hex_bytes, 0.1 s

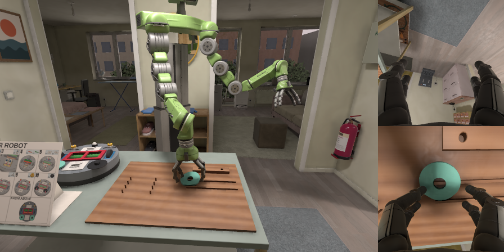R -3 460 692, 8 100 -1, 99 -8 -7, 75, tips 19 -35 147, 18 56 146, -18 53 147, -18 -53 147. L 622 242 1155, 13 90 -42, 96 0 29, 126, tips 18 74 147, 18 -74 147, -18 -74 147, -18 74 147. Base. Camera 506, 0 31 95, 100 1 0

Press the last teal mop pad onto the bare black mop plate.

85B7D67D283D8028075297FE7A67FA8007EC8078008008008008008008038007FC800800800000800800800800800800800800800800800800800800800
